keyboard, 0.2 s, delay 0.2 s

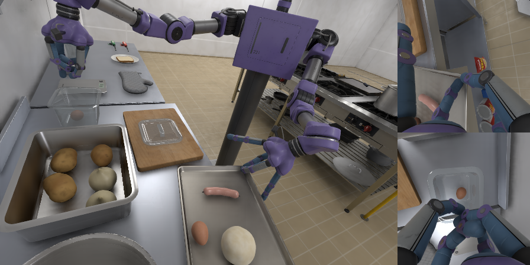R -406 307 657, -11 99 -12, -85 -3 53, 38, tips 0 -10 171, -14 0 154, -1 48 192, 25 0 113. L 271 490 498, -57 79 21, 57 20 79, 0, tips 0 4 176, 130 0 171, 0 -16 177, -130 0 171. Camera 510, 11 58 80, 98 -18 0

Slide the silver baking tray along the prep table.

L> d15 w1 e3 index -5 0 3 ring 5 0 3
